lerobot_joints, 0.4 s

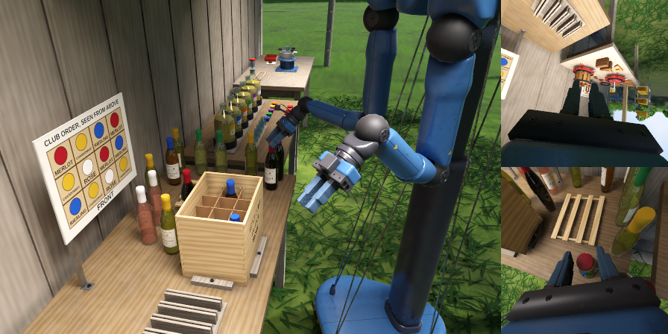R joints 51 -10 104 39 -72 116, 420 -423 239, 70 10 -71, 14 -99 0, 44. L joints 26 -11 142 0 -79 0, 443 391 453, 71 34 -62, -43 90 -1, 20. Torso joints 831. Base. Camera 623 1078 922, -6 -88 -47, -100 8 -2
{"right_j1.pos": 51.1, "right_j2.pos": -9.9, "right_j3.pos": 104.1, "right_j4.pos": 39.3, "right_j5.pos": -72.0, "right_j6.pos": 116.0, "right_grip.pos": 47, "left_j1.pos": 26.0, "left_j2.pos": -11.4, "left_j3.pos": 142.3, "left_j4.pos": 0.4, "left_j5.pos": -79.5, "left_j6.pos": 0.0, "left_grip.pos": 21, "t1.pos": 831.4, "forward.pos": 0.0, "left.pos": 0.0, "turn_left.pos": 0.0}

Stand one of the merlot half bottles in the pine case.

{"right_j1.pos": 51.1, "right_j2.pos": -9.8, "right_j3.pos": 102.1, "right_j4.pos": 39.7, "right_j5.pos": -70.4, "right_j6.pos": 114.7, "right_grip.pos": 47, "left_j1.pos": 26.0, "left_j2.pos": -11.4, "left_j3.pos": 142.3, "left_j4.pos": 0.4, "left_j5.pos": -79.5, "left_j6.pos": 0.0, "left_grip.pos": 21, "t1.pos": 831.4, "forward.pos": -0.1, "left.pos": -0.2, "turn_left.pos": 0.0}
